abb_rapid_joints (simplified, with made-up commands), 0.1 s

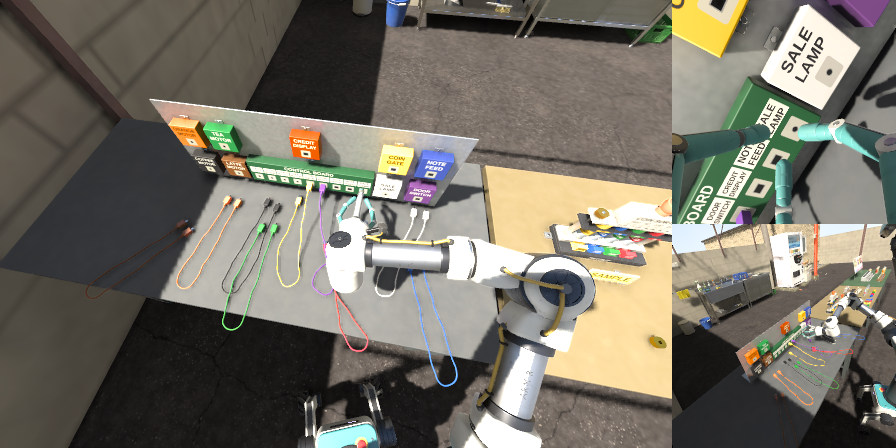R joints 146 32 -111 111 -135 89 102, 811 -166 107, 87 -35 -35, -33 13 -94, 30, tips 0 -21 200, 19 10 199, -18 11 200. Torso joints 82. Base. Camera 406 -16 747, 45 -8 -89, -18 -98 0
MoveAbsJ [145.9,31.9,-111.3,110.7,-135.5,88.9,102.1], v10, fine, tool0;
g_MoveTo 29.6;
Set_thumb [0.0,-20.9,199.8];
Set_index [18.7,10.4,199.3];
Set_middle [-18.5,10.6,199.6];
Set_torso [82.3];
Set_base [0.0,0.0,0.0];

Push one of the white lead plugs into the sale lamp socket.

MoveAbsJ [148.4,42.6,-112.5,114.2,-131.8,84.7,96.1], v500, fine, tool0;
g_MoveTo 29.5;
Set_thumb [0.0,-21.5,199.8];
Set_index [19.0,10.9,199.2];
Set_middle [-19.1,11.3,199.3];
Set_torso [85.0];
Set_base [0.2,0.1,0.0];
